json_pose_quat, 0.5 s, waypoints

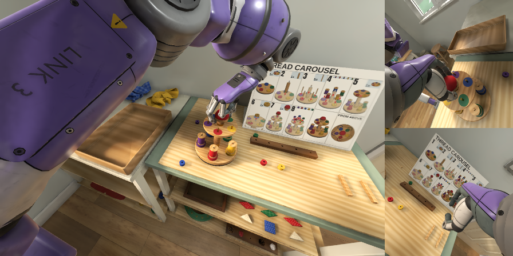R 534 -345 231, 0 0 -100, 99 17 0, 12, tips 17 28 106, 18 66 108, 6 43 74, -10 40 66. L 535 49 179, 0 1 -100, 67 -74 0, 47, tips 15 -15 125, 24 -78 126, 6 -78 126, -10 -40 66. Base. Head 20 43. Camera 191 28 436, 69 24 -68, 33 -94 0
{"right": {"position": [0.534, -0.345, 0.231], "rotation": [0.001, -0.644, -0.765, 0.002], "gripper": 0.012, "thumb": [0.017, 0.028, 0.106], "index": [0.018, 0.066, 0.108], "middle": [0.006, 0.043, 0.074], "ring": [-0.010, 0.040, 0.066]}, "left": {"position": [0.535, 0.049, 0.179], "rotation": [0.003, -0.933, -0.360, -0.002], "gripper": 0.047, "thumb": [0.015, -0.015, 0.125], "index": [0.024, -0.078, 0.126], "middle": [0.006, -0.078, 0.126], "ring": [-0.010, -0.040, 0.066]}, "base": [0.000, 0.000, 0.000], "head": [0.342, 0.754]}

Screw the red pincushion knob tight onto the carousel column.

{"right": {"thumb": [0.017, 0.027, 0.106], "index": [0.017, 0.066, 0.108]}, "left": {"position": [0.535, 0.048, 0.181], "rotation": [-0.001, -0.927, -0.374, 0.001], "thumb": [0.015, -0.016, 0.124], "middle": [0.006, -0.077, 0.126], "ring": [-0.010, -0.040, 0.065]}}
